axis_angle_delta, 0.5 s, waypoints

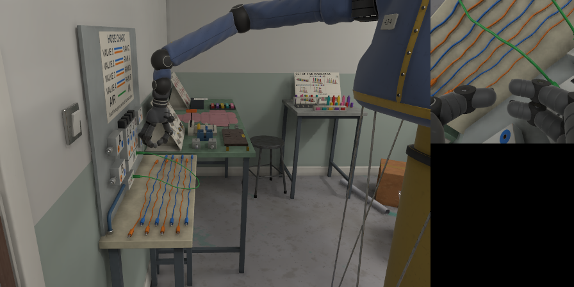R 800 -594 143, 13 -6 -99, 82 56 7, 14, tips 0 -19 159, 15 17 160, -15 17 160. Base. Camera 870 772 606, -22 -92 -32, -97 23 1

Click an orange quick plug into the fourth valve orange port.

position: -1.4 -10.6 -8.5; rotation: -0.04 -0.10 -0.99 34.6; gripper: 1.4; thumb: 0.0 0.0 0.0; index: 0.0 0.0 0.1; middle: 0.0 0.0 0.0
base: 0.0 0.0 0.0
